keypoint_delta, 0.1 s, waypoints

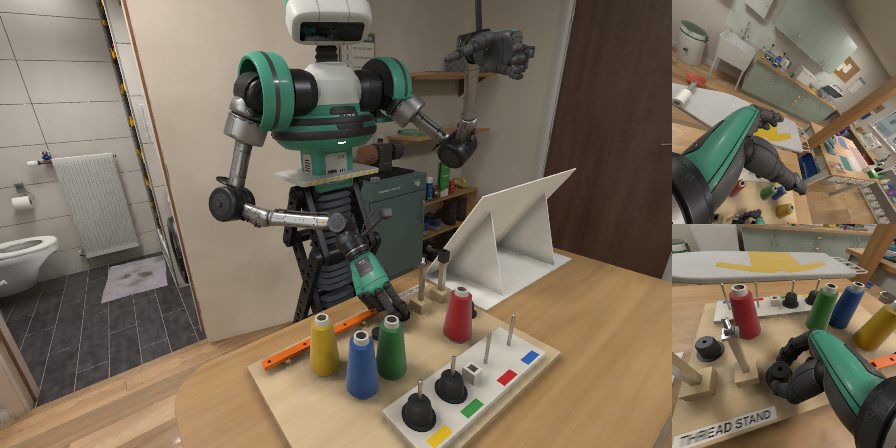R 118 427 595, 52 86 1, 2 0 -100, 29, tips 15 23 124, 24 66 125, 6 68 125, -10 40 63, -21 39 57. L 261 -67 630, -69 29 -66, -70 -4 71, 96, tips 15 12 123, 21 -106 124, 4 -106 125, -13 -107 122, -28 -104 102. Base. Camera 464, -2 36 93, 100 5 0

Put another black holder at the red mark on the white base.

R500500500501500487501501515t501513497i499492498m499495498r500500497l501500498 L500500500499500500499500500 B500500500
